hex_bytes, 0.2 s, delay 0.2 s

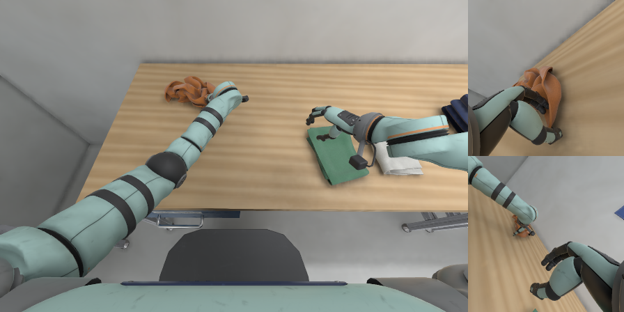R 223 372 297, -17 94 29, -47 -34 81, 35, tips 13 16 104, 18 63 105, 3 63 105. L -79 531 522, -7 99 10, 58 12 -80, 38, tips 13 -14 104, 18 -65 105, 4 -64 105. Base. Head 0 53. Camera 1348, 0 87 50, 100 0 0

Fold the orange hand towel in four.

80080080080080080090F8008008008008008008008008008008008008008008009797FD7CC7FF80082F7FB8008317FB800800800800800
